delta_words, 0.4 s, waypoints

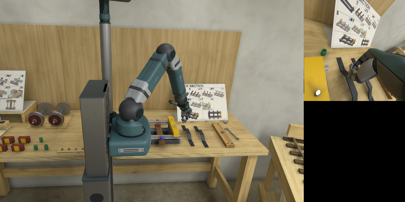R 256 683 1368, -7 99 7, 73 0 69, 4, tips 15 34 124, 15 62 125, 7 45 64. Base. Camera 781, 1 37 93, 100 -4 0

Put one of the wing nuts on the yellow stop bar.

R left 55 up 42 near 12 tipaway 0 close 4t501510497i502490497m500500500 B500500500
